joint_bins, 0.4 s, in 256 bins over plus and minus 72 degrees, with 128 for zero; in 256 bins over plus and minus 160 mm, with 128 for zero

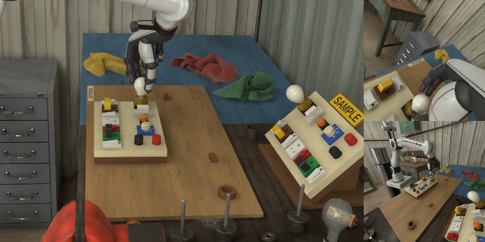R joints 13 28 76 -2 111 -151, 615 -6 133, 0 0 -100, -14 99 0, 54, tips 21 29 177, 33 104 178, 9 104 178, -14 57 94, -31 55 85. Torso joints 329. Base. Camera 56 -1556 755, 37 83 -41, 92 -38 6

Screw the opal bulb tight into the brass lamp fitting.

128 128 128 128 128 128 79 128 133 128 128 123 128 128 123 128 128 128 128 128 128 128 128 128 128 128
